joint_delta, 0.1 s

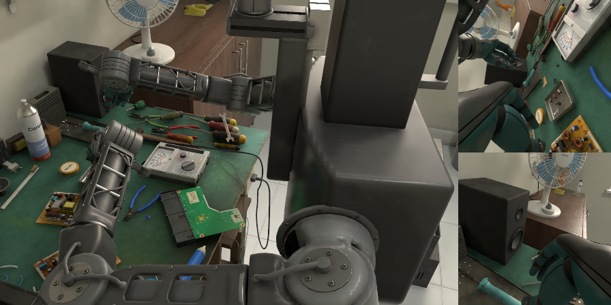R joints 36 48 -24 96 13 -106 110, 594 -490 876, 37 -3 -93, -9 -100 -1, 32, tips 15 23 124, 21 70 125, 4 70 125, -12 71 122. L joints 74 3 -85 87 36 -56 -1, 543 -201 863, 60 8 -79, -14 99 0, 8, tips 14 -31 124, 15 -63 125, 7 -44 75, -10 -40 66. Torso joints 235. Base. Camera 128 548 1538, 9 -79 -61, -99 -12 2

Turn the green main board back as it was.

R495502501506501498502499t500500500m500500500r500500500 L499502499506498498503499t500500500i500500500m500500500r500500500 B496501498
